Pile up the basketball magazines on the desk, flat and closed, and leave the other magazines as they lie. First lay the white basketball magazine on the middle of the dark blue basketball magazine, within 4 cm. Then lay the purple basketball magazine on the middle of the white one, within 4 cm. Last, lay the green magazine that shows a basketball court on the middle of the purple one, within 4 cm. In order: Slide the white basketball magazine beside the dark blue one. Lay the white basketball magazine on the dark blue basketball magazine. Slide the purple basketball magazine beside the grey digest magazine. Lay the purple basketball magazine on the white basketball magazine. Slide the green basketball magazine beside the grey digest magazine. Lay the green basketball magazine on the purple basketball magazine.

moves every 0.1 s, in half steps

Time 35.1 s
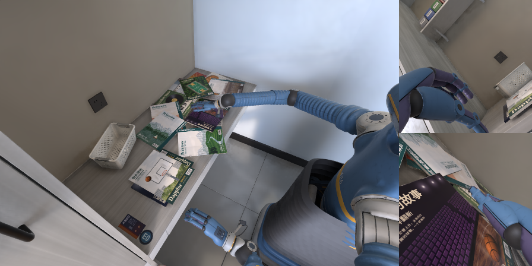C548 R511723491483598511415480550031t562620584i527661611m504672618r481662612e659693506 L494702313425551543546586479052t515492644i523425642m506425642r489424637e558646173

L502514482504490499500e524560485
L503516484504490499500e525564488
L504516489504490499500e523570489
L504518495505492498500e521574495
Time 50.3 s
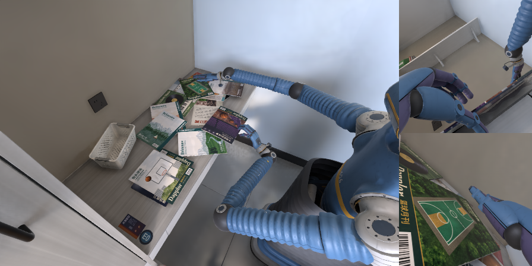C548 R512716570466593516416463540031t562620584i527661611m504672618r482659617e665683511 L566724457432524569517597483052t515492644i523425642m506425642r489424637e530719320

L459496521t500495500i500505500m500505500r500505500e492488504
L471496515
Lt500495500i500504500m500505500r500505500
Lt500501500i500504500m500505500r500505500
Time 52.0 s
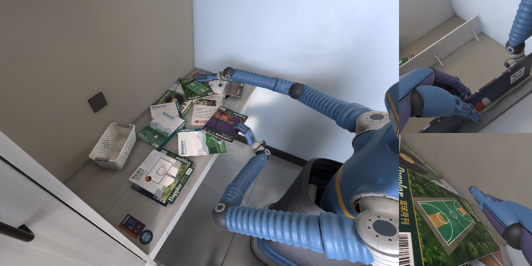C548 R512716570466593516416462540031t562620584i527661611m504672618r482659617e665683511 L560723461432523570516597484009t515464645i523441642m506440642r489440638e528717320

Lt502470493i495530488m500519493
L501502498
L499478497494500494500
L495450496490500492500t502472493m499518493r500508497e485476499
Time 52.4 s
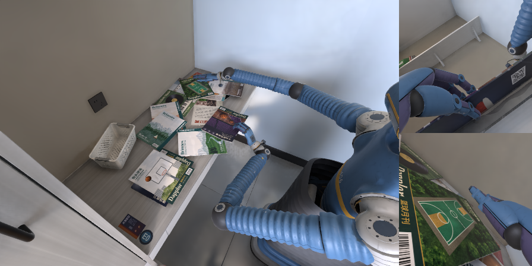C548 R512716570466593516416463540031t562620584i527661611m504672618r482659617e665683511 L559721461432523569517597484004t516462645i533444643m507443642r489443637e528717320

L493420495487502489500e474458501
L489398496486502486500t503472493i486526486m499512494r500505499e471450503
L481390493486500486500e470448500
L473388493485500488500e470442500
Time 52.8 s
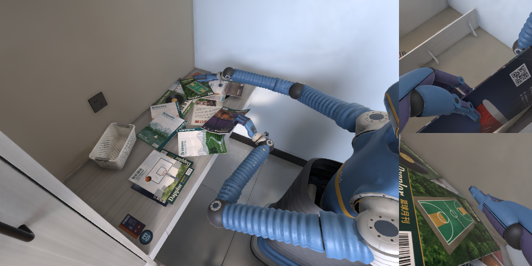C548 R512716570466593516416463540031t562620584i527661611m504672618r482659617e665683511 L557703461434535567525594476002t515465645i527448642m507448641r489447636e522707320

L461388491486500486500r501505498e468436495
L450388491484500486500e465432490
L441392488484500486500e465428486
L436398482484500486500e466430477
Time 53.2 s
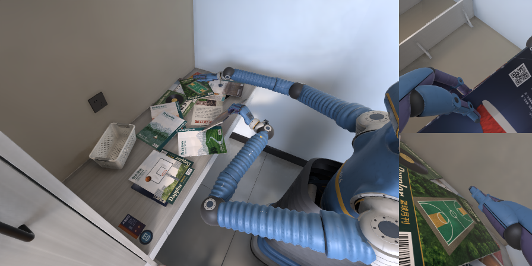C548 R512716570466593516416463540031t562620584i527661611m504672618r482659617e665683511 L547682459439549562534587465002t514466644i526449642m506449641r490448636e515693318

L428418464489500490500t506468494m499509495r500504499e468442453
L420442444494498494500e468458427
L414470430e472476405
L415488423t506468495r500506498e480490395
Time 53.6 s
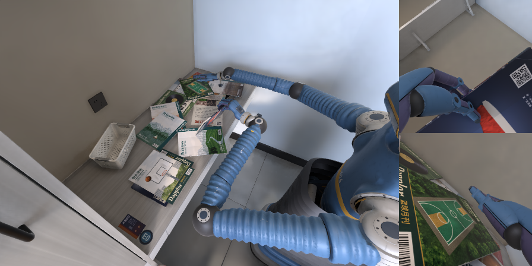C548 R512716570466593516416463540031t562620584i527661611m504672618r482659617e665683511 L530671449442556558540583460002t515467644i526450641m506450641r490448637e508683303

L417494422502498501500e485494393
L418494420e491492393
L418496420t506467494i492523486r500506498e495490392
L418494420501498503500e499488394
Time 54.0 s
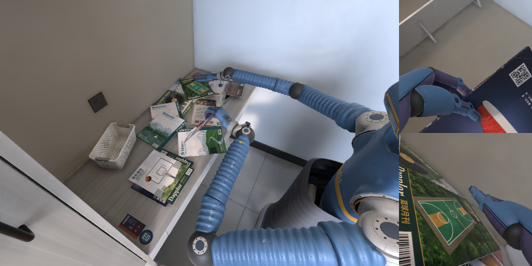C548 R512716570466593516416463540031t562620584i527661611m504672618r482659617e665683511 L512670433441556558540583460002t515467645i525450641m506450641r489450637e505680280

L416496420e505490396
R499494497500502500500 L415496421500498500500e508488399
R485488495497514497500 L415496421m500507496r501505498e513486403
R467480491496528494500 L418496420502498501500e516486406
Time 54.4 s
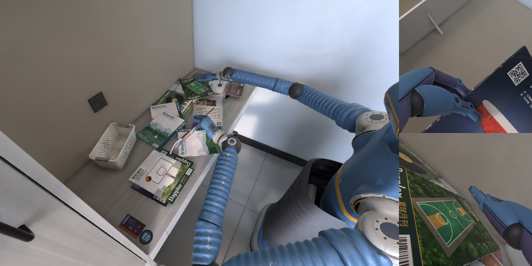C548 R511715570467593516418464544031t562620584i527661611m504672618r482659617e664683511 L494670417440556557540583461002t516467645i524450641m506450641r489451637e506677257

R450472487494542494500 L416496420e519486409
R441468486493552491500 L418498420500498500500e521488416
R437464486491556490500 L418496420500498500500e523486421
R438468489491558488500 L418496420e525484424
